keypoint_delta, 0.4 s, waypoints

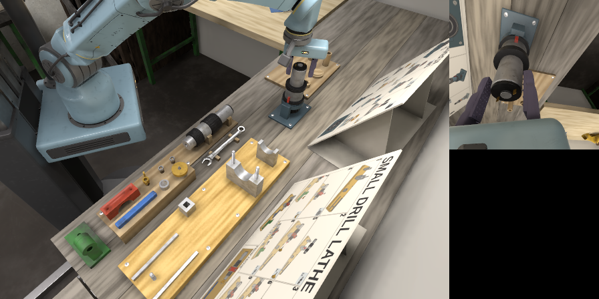R 172 477 655, 0 100 0, -97 0 23, 47. Base. Camera 636, -2 78 62, 100 2 0

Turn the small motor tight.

R503500480488500557510500446 B500500500
